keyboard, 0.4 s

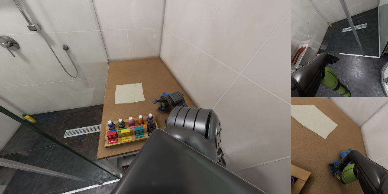R 124 552 446, 0 100 0, -11 0 99, 0, tips 16 35 123, 22 46 124, 7 45 124, -13 47 122, -27 49 109. L -398 691 -194, 14 99 -10, 81 -17 -57, 96, tips 15 12 123, 21 -106 124, 4 -106 125, -13 -107 122, -28 -104 102. Base. Head -55 45. Camera 1415, 0 71 71, 100 0 0

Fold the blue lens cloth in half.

R> d4 f13 s22 e1
